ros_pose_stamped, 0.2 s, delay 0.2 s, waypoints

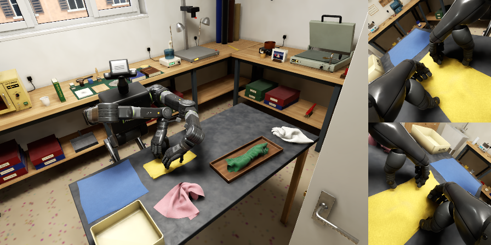R 471 8 32, 17 5 -98, 42 -91 3, 56, tips 15 11 125, 21 82 125, 4 83 126, -13 83 122, -27 85 109. L 561 9 31, -18 4 -98, 43 90 -4, 56, tips 14 -11 125, 21 -82 126, 4 -82 125, -13 -83 122, -28 -85 109. Base. Camera 1318 -406 823, -70 46 -54, 59 80 -8
right_pose: {position: {x: 0.4707, y: 0.0084, z: 0.0320}, orientation: {x: -0.972, y: -0.215, z: -0.090, w: 0.005}}
right_gripper: {position: 0.0562}
right_thumb: {thumb_x: 0.0146, thumb_y: 0.0113, thumb_z: 0.1246}
right_index: {index_x: 0.0212, index_y: 0.0825, index_z: 0.1253}
right_middle: {middle_x: 0.0042, middle_y: 0.0826, middle_z: 0.1256}
right_ring: {ring_x: -0.0127, ring_y: 0.0825, ring_z: 0.1219}
right_little: {little_x: -0.0274, little_y: 0.0846, little_z: 0.1092}
left_pose: {position: {x: 0.5605, y: 0.0086, z: 0.0308}, orientation: {x: -0.219, y: -0.971, z: -0.001, w: 0.092}}
left_gripper: {position: 0.0560}
left_thumb: {thumb_x: 0.0143, thumb_y: -0.0111, thumb_z: 0.1246}
left_index: {index_x: 0.0209, index_y: -0.0822, index_z: 0.1257}
left_middle: {middle_x: 0.0039, middle_y: -0.0820, middle_z: 0.1252}
left_ring: {ring_x: -0.0126, ring_y: -0.0826, ring_z: 0.1217}
left_little: {little_x: -0.0275, little_y: -0.0847, little_z: 0.1091}
base: {forward: 0.0000, left: 0.0000, turn_left: 0.000}

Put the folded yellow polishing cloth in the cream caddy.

right_pose: {position: {x: 0.4705, y: 0.0080, z: 0.0218}, orientation: {x: -0.972, y: -0.215, z: -0.090, w: 0.005}}
right_gripper: {position: 0.0570}
right_thumb: {thumb_x: 0.0139, thumb_y: 0.0106, thumb_z: 0.1247}
right_index: {index_x: 0.0224, index_y: 0.0827, index_z: 0.1251}
right_middle: {middle_x: 0.0042, middle_y: 0.0827, middle_z: 0.1256}
right_ring: {ring_x: -0.0127, ring_y: 0.0826, ring_z: 0.1218}
right_little: {little_x: -0.0273, little_y: 0.0848, little_z: 0.1092}
left_pose: {position: {x: 0.5603, y: 0.0080, z: 0.0218}, orientation: {x: -0.219, y: -0.971, z: -0.001, w: 0.091}}
left_gripper: {position: 0.0564}
left_thumb: {thumb_x: 0.0143, thumb_y: -0.0109, thumb_z: 0.1238}
left_index: {index_x: 0.0214, index_y: -0.0822, index_z: 0.1253}
left_middle: {middle_x: 0.0039, middle_y: -0.0821, middle_z: 0.1251}
left_ring: {ring_x: -0.0126, ring_y: -0.0827, ring_z: 0.1217}
left_little: {little_x: -0.0275, little_y: -0.0849, little_z: 0.1091}
base: {forward: 0.0000, left: 0.0003, turn_left: 0.000}
